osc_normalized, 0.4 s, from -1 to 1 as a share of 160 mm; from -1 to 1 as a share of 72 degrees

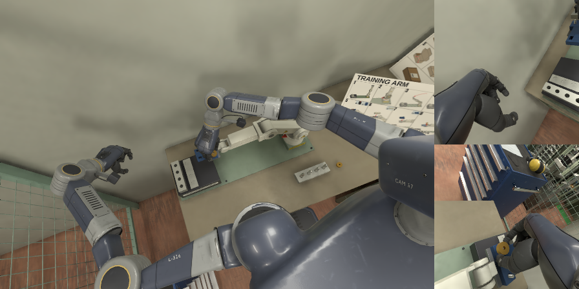R 423 250 284, 0 0 -100, -67 74 0, 13, tips 15 27 125, 15 66 126, 6 44 74, -10 40 66, -22 39 59. L 473 559 363, 0 0 -100, -87 50 0, 21, tips 15 -22 124, 15 -72 125, 6 -43 74, -10 -40 66, -22 -39 60. Base. Camera 98 245 1065, 41 -3 -91, -34 -93 -13

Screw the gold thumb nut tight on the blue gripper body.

[0.000, 0.000, 0.000, 0.000, 0.000, 0.000, 1.00, 0.014, 0.129, -0.045, 0.021, -0.128, -0.049, 0.001, -0.001, -0.019, 0.000, 0.000, -0.020, 0.006, 0.000, -0.021, 0.000, 0.000, 0.000, 0.000, 0.000, 0.000, 0.55, 0.000, 0.000, 0.000, 0.000, 0.000, 0.000, 0.000, 0.000, 0.000, 0.000, 0.000, 0.000, 0.000, 0.000, 0.000, 0.000, 0.000, 0.000]
